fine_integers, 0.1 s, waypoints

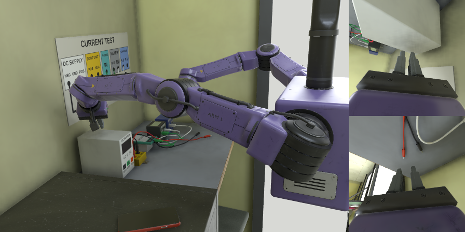R 523 -395 104, -19 -39 -90, 90 -43 0, 24. L 755 47 180, 36 -57 -74, 84 54 0, 14. Base. Camera 23 838 512, 45 -85 -29, -89 -46 -5
52293,-39454,10418,24169,15251,-5455,2391,75547,4655,18030,11857,21588,-4587,1355,0,0,0

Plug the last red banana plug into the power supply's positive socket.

52133,-39426,7510,25650,13439,-5452,2391,75510,4696,18034,11863,21585,-4590,1355,5,0,3
